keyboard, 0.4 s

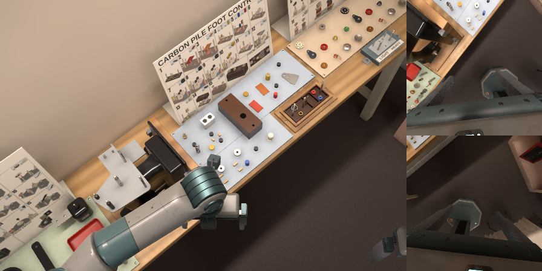R 350 956 166, 0 100 0, 100 0 -4, 128. L -65 1035 267, 0 100 0, 100 0 -4, 128. Base. Camera 1260, -8 90 44, 100 9 0

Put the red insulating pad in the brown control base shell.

R> a1 f2 w3 x51 L> a2 r6 s2
